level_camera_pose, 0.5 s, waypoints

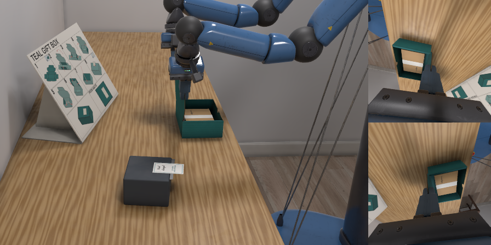R -7 533 1608, 6 94 -33, 99 -2 10, 1. L 20 534 1390, -3 94 34, -99 2 -14, 1. Base. Camera 1492, 2 41 91, 100 -4 0
R498633652506594467599498510001 L505633597497594534401502486001 B500500500

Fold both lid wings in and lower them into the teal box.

R501633652489594467595501470000 L508633598482594529415500448000
